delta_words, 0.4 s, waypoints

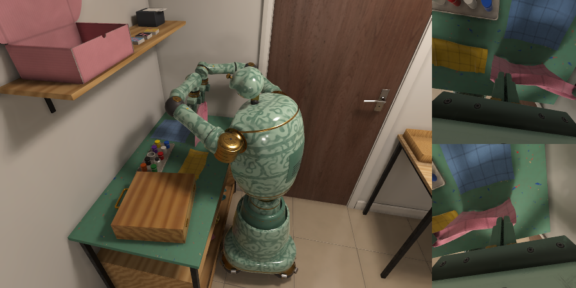R -104 745 1464, -6 100 2, 27 -1 96, 2. L -147 746 1299, -5 100 3, 26 -1 96, 3. Base. Camera 1750, -1 60 80, 100 2 0

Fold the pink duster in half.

R right 34 down 26 near 11 tipnear 1 tipright 4 close 2 L right 35 down 26 near 11 tipnear 1 tipright 4 open 2 B500500500
